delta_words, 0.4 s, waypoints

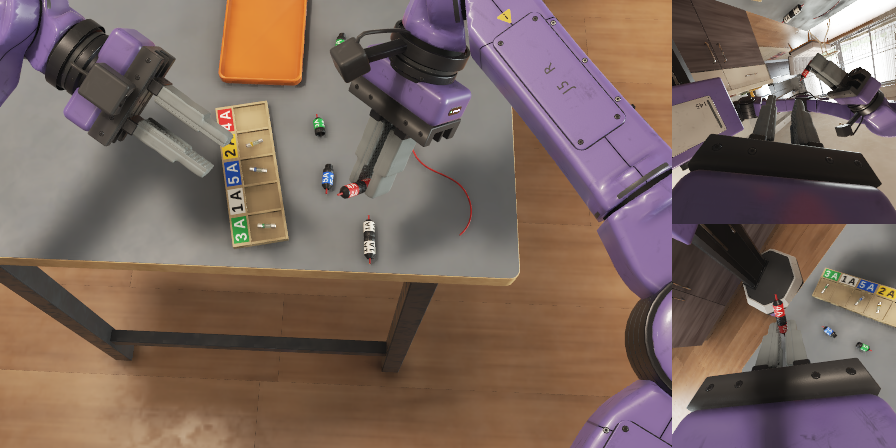R 35 652 302, -32 81 -50, -69 16 70, 11. L -119 605 309, 81 30 -51, 58 -48 65, 24. Camera 769, 0 93 36, 100 0 0

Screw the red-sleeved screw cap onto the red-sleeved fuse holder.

R right 73 down 62 away 18 tipaway 34 ccw 39 tipright 5 close 11 L right 3 down 1 near 1 tipnear 5 ccw 2 tipleft 3
